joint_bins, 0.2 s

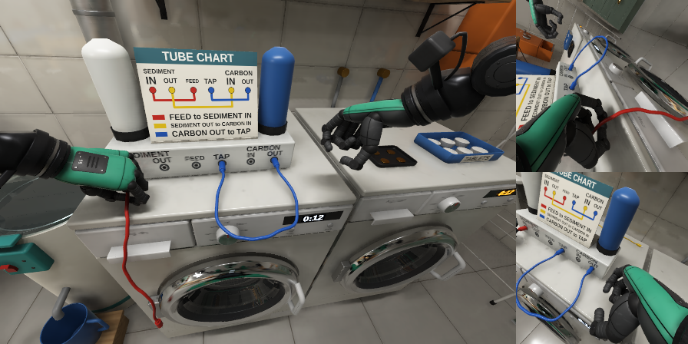R joints 121 86 -83 124 98 -65 37, 489 -233 116, -5 33 -94, 98 17 0, 17, tips 17 25 107, 17 69 107, 7 43 75, -10 40 66, -22 39 60. L joints 111 67 -91 113 107 -51 -56, 543 159 12, 37 0 -93, -1 100 0, 0, tips 18 -40 105, 23 -48 107, 6 -43 71, -10 -40 63, -21 -39 57. Torso joints 127. Base. Camera 220 -19 319, 76 -19 -62, -20 -98 6

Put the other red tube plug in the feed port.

128 128 128 128 128 128 128 45 128 128 128 128 128 128 128 128 128 128 128 128 128 128 128 130 130 128 133 126 125 138 0 128 128 128 128 128 128 128 128 127 128 128 127 128 127 127 128 128 128 128
